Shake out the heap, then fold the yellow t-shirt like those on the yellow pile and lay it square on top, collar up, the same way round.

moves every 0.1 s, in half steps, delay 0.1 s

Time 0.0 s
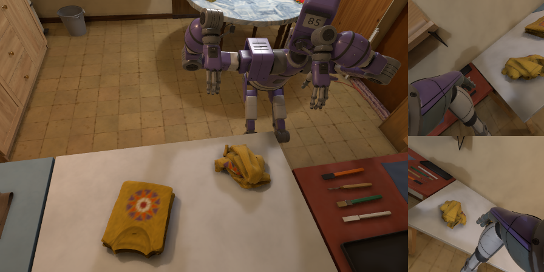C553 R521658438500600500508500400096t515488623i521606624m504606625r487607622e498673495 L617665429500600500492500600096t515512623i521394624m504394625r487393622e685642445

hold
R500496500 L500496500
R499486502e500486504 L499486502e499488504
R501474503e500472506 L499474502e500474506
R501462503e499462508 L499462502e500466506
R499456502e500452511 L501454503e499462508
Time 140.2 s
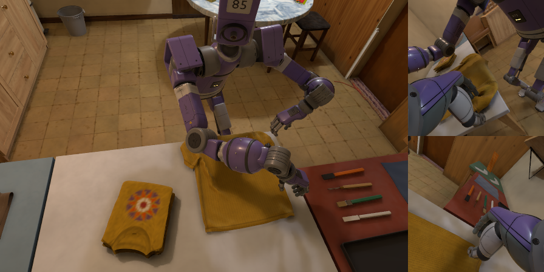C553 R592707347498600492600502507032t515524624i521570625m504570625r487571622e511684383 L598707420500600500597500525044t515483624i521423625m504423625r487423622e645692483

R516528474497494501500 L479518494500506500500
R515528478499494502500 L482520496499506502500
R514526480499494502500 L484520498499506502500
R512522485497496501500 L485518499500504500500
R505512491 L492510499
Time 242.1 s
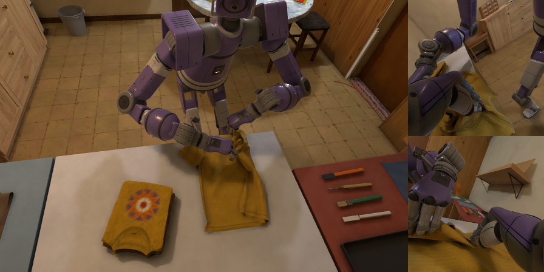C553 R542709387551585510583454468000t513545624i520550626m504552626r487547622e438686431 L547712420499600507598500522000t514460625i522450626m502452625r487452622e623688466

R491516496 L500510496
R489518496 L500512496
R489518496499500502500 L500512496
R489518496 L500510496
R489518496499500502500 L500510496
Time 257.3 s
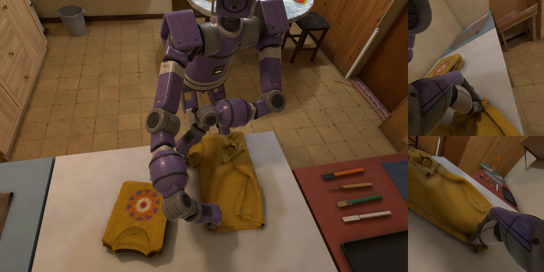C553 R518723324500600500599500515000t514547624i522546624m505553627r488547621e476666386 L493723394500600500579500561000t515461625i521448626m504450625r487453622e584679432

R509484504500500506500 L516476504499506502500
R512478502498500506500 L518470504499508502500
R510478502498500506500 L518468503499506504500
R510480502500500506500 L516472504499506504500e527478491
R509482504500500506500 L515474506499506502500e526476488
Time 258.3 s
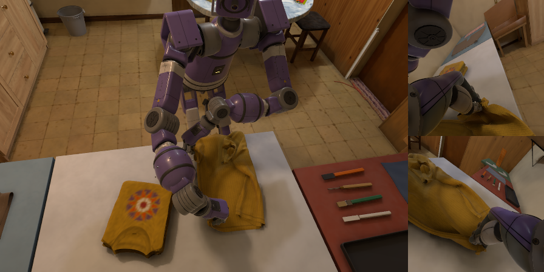C553 R522715325492600499598509515000t514547624i522546624m505553628r488547621e475664385 L500712395496600499584504554000t515461625i521448626m504450625r487453622e593674430

hold
R504498501499500504500 L508490501500504500500
R506496500498500506500 L516480502499508502500
R510496502498500506500 L525474503499510504500
R512496502500500506500 L526472505499510504500
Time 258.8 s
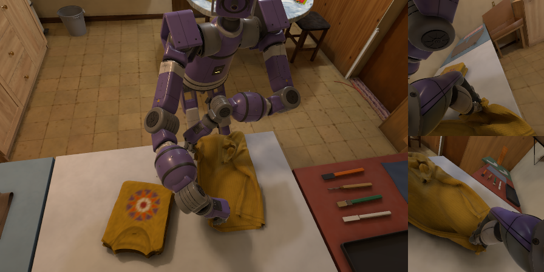C553 R523714325489599498598511515000t514547624i522546624m505553628r488547621e476664385 L502709395495600498586505550000t515461625i521448626m504450625r487453622e595673430

R512494502499500508500 L526474505500510504500
R512494502497500507500 L526474504500512506500
R514496503497500507500 L531478503498514506500
R516496502499500508500 L532482506498514506500
R518496503498500510500 L534484506497514507500
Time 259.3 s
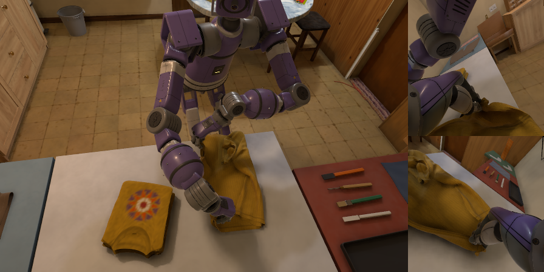C553 R526713325482598496597519515000t514547624i522546624m505553628r488547621e477663384 L510702397490599498591510540000t515460625i521448626m504450625r487453622e605669432

R516498504498500510500 L534488506497514507500
R518498504498500510500 L534490506497514507500
R518498503498500510500 L537490505496514509500
R520498503498500510500 L538492506496514509500
R520498503498500512500 L538494508496514509500
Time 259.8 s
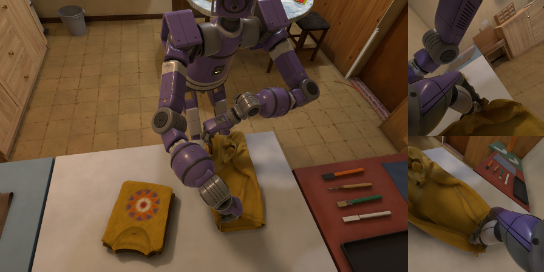C553 R530712326472596495595528515000t514547624i522546624m505554628r488547621e482662383 L519699398482598496594519527000t515460625i521448626m504450625r487453622e615668437

R518500503498500512500 L538496508496514509500
R516502504498500510500 L538500508495516509500e534496528
R516502504496500509500 L540504508495516509500
R516504504496500509500 L540508507495514509500
R516506504498500510500 L540512507495512509500
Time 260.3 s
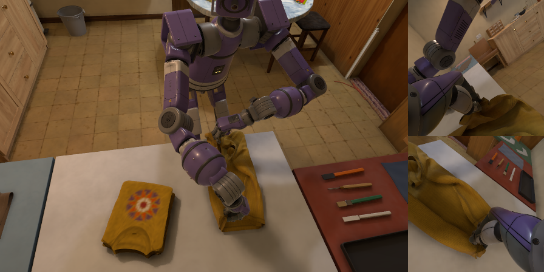C553 R535712327463593493592538514000t514547624i522546624m505554628r488547621e488660383 L529698400473596494595528513000t515460625i521448626m504450625r487453622e625668445

R516506504498500510500 L538514508495512507500
R514506503498500510500 L536516507495512507500
R514506503499500508500 L534518506495512507500
R512508502499500508500 L530518505495512507500
R512508502497500507500 L526520504495512507500
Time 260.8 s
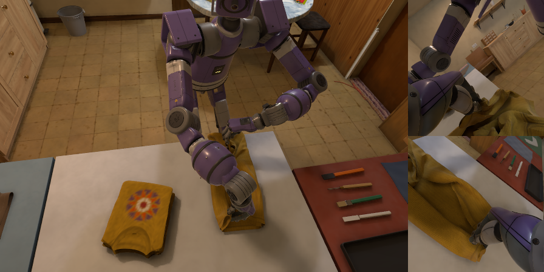C553 R538714328455589492588546513000t514547624i522546624m505554628r488547621e494659383 L539702402465593493594535500000t515460625i521448626m504450625r487453622e630671454

R510508502497500507500 L524522505495510507500
R508510501499500508500 L522524504495510507500
R508510501500500506500 L518524503496508505500
R508508501498500506500 L515522501497506503500
L508514501497504501500
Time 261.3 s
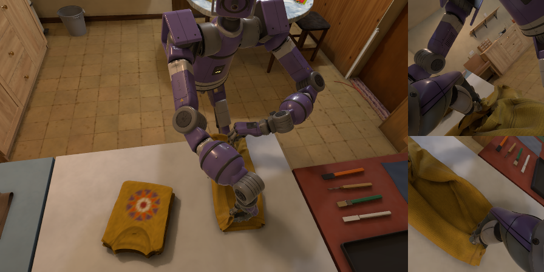C553 R541716328449585491584552513000t514547624i522546624m505554628r488547621e499659383 L545708403459591492591540490000t515460625i521447626m504450625r487453622e631675459

hold
hold
hold
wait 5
R502502501 L502504501499502502500
R504504501 L504510501
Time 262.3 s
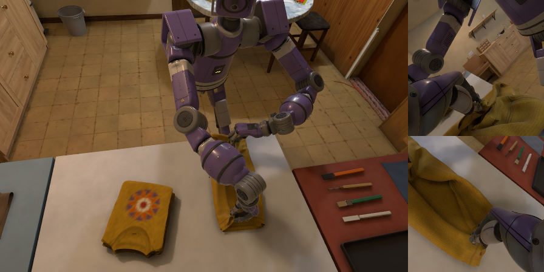C553 R541717328448585490584553512000t514547624i522546624m505554628r488547621e500659383 L545710403458591492591541489000t515460625i521447626m504450625r487453622e630676460

R506506500 L504514501499502502500
R508508501 L504514501499502502500
R508506501 L504514500499502502500
R506506502 L504514500497502501500
R504506501 L504512501497502503500
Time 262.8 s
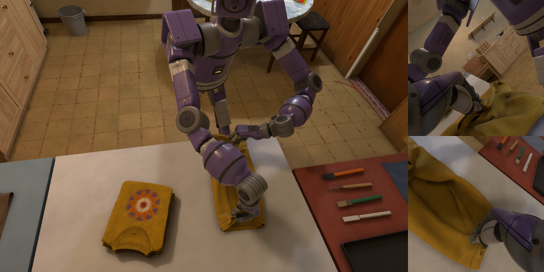C553 R542718328448585490584553512000t514547624i522546624m505554628r488547621e502659384 L546713403457590492590542487000t515460625i521447626m504450625r487453622e630678461

R504506501 L504510501
L502506501
L500502500500502500500
hold
hold
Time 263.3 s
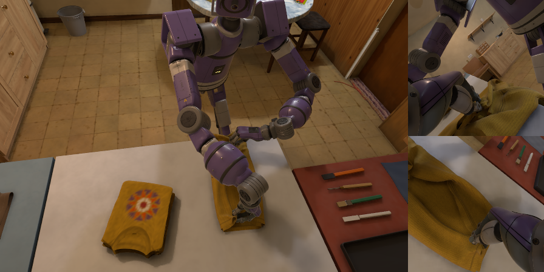C553 R543719329448585490584553512000t514547624i522546624m505554628r488547621e503659384 L547715404455589491589543485000t515460625i521447626m504450625r487453622e629679462

hold
Rt505530485i497485492m500485492 Lt504468484i498521490m501508495r500499500
R500498500t503515493i498495497m499494495r499507501 L500498500t502482492i499510496m500500498r500493500
R502496501t502490500i500511501m499510499r499516501 L502496501t500503498i500492500m500489500r499483501
Rt502478501i500522502m501514498r499520500 Lt500516500i500490499m499484501r499481500
R500498500t504478501i501518502m502514498r501515500 L503498499t500518500i500484499m500484500r501487500
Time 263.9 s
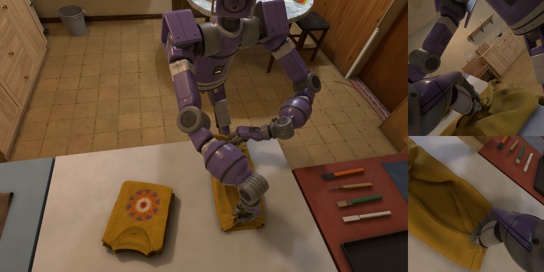C553 R543719329448585490584553512000t511547623i521548624m503560627r487557622e503659384 L547715404455589492589543485001t515460624i521444626m504444625r487442622e629679462

R500498500t503480500i500516501r501509500 L503498499t500516501i500486499m500489500r501492499
R500496500t501492500m500503500 Lt500506500i500493500m500495500r501496499
Rr500502500 L500498500t500501500m500499500
R501498498m500499500 L502496501t500499500e505492498
R501498498 L502496501
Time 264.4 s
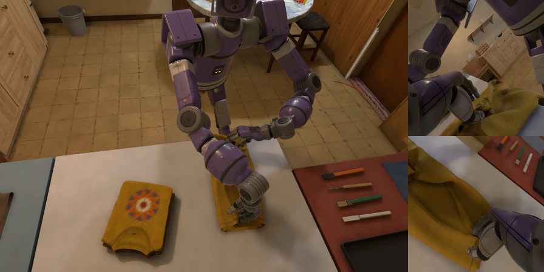C553 R543718329448585490584553512030t515524625i522568625m504570626r488570622e503659384 L547714404455589492589543485031t515477624i521430626m504430625r488431621e630679462

R502496501
L500498500
R500498500 L502498501
L502498501
R500498500
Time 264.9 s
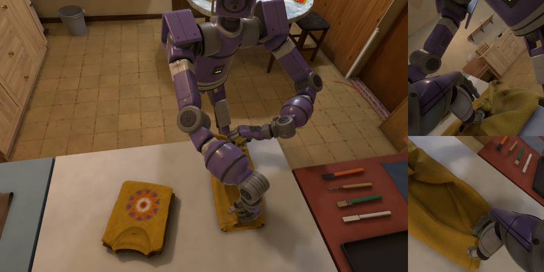C553 R544717329448585490584553512030t515524625i522569625m504569625r488570622e503658384 L548713404455589491589543485030t515476624i521430626m504431625r488431621e630677462

hold
hold
hold
R502478501501502498500t500497500i499504500m500503500r500503500 L508478501503496499500t500503500i500497500m500497500r500497500
R506456500500504494500 L519458501503494497500
R504450500499504491500 L522450500503492497500
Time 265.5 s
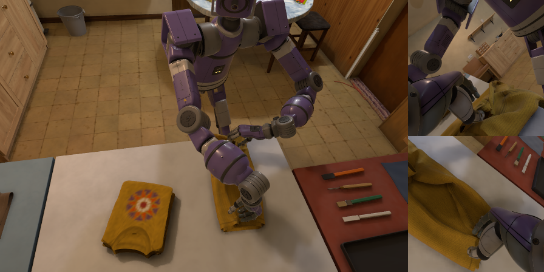C553 R544715329448585490584552512031t515524625i521569625m504570625r488570622e502658383 L549711404456589492589543486031t515476624i521430626m504430625r488430621e631677462

R502456501499506491500i500501500 L522452500506492496500
R497466501497510490500 L518462496508488496500
R496474499495516490500 L517468494508484496500
R490478498496518488500 L517472489508482495500
R486478497497518486500 L519472484508480495500
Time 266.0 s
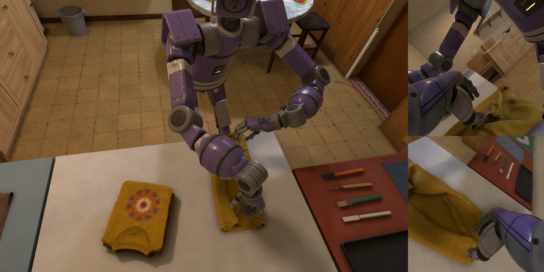C553 R544705329456589492589545503036t515521625i521573625m504572625r488573622e495657382 L554700403460591492592540498036t515479624i521428626m504428625r488428621e637670464

R482482496497518486500e455506500 L519474477509478493500e516470497
R482482496495520485500 L519476473509476493500
R480484497495520485500 L518478470509476493500
R478486496495520485500 L517478466509476493500
R476486495495522485500 L517482461511474493500
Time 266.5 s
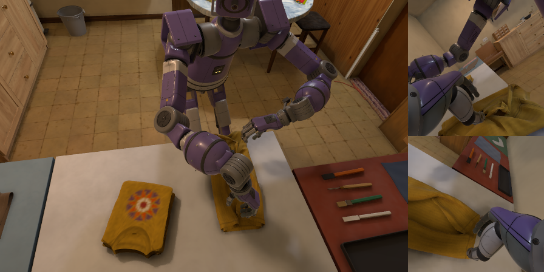C553 R540700328467594495594532485036t515521625i521573625m504572625r488573622e483660383 L560693397468594493592533521036t515479624i521428626m504428625r488428621e640663462

R478488496495524485500 L515486461511474493500
R480488497497524486500 L512488462509474493500
R482488497499524487500 L510490461508472495500
R481488499499526487500 L511492459508470496500
R481488499499526487500 L510492457508470496500e497480480
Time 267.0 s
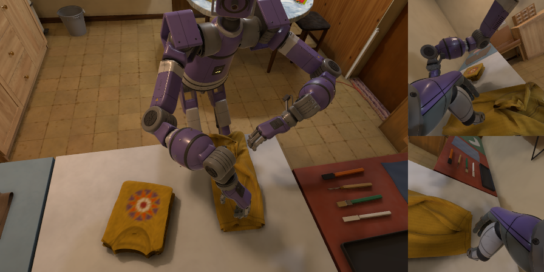C553 R535696327479598497591518463036t515521625i521573625m504572625r488573622e473663386 L564689386475597495585525546036t515479624i521428626m504428625r488428621e640658457

R481488499500526487500 L510494457506472496500e496478477
R481490499500528487500 L509494454506470496500
R484490498499526487500 L507494453506470496500
R485492499499526487500 L508496452506470496500
R487494500500526489500 L508496452506472496500
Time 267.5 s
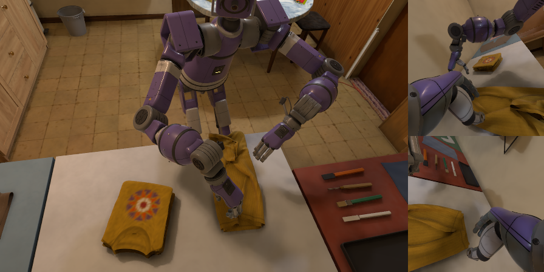C553 R531693327491600500580507441036t515521625i521573625m504572625r488573622e464666389 L567688374480598495569518570036t515479624i521428626m504428625r488428621e638653451

R491498501500526489500 L507496453506472496500
R495500502500526489500 L506498455506472496500
R496500500501524492500 L504500456506474496500
R497500501503524493500 L504502456505474498500
R499500502505524493500 L504504456503474499500
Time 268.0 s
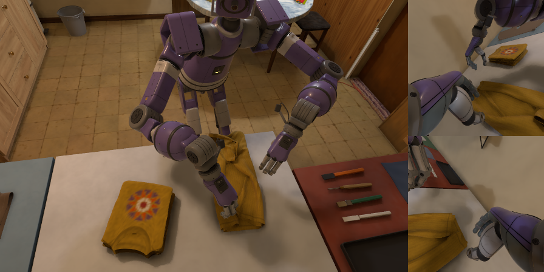C553 R529692327502600500564499423036t515521625i521573625m504572625r488573622e460669392 L568687361484599497549510586036t515479624i521428626m504428625r488428621e632651443

R499500502504522495500 L503504458503476499500
R499500502502522494500 L502506460503476499500
R499500502502522494500e496502505 L501510462503476499500
R499502502502520494500 L501512464503478499500
R497500501502518494500 L502510467503480499500
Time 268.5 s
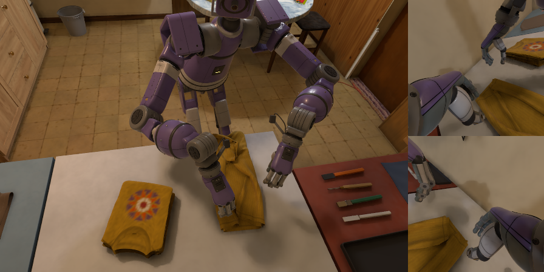C553 R529692328508600502545499411036t515521625i521573625m504572625r488573622e460671394 L569689350485599497528507596036t515479624i521428626m504428625r488428621e626650436

R499500504502518494500 L501512468502480501500
R499500502502516494500 L500510470502482501500
R499500502501514496500 L502510473503484499500e478494483
R499500502501508498500 L500506483e487492489
hold
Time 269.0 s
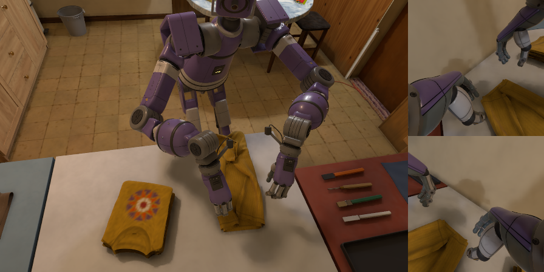C553 R528692328514599502530498405036t515521625i521573625m504572625r488573622e460672395 L570692342486599498510504599036t515479624i521428626m504428625r488428621e619650431

hold
hold
L502500501
R504500500 L504500501500498500500 B500500498
R509500499 L507500503 B500500496
R515500501502498501500 L514500503500498500500 B500501494
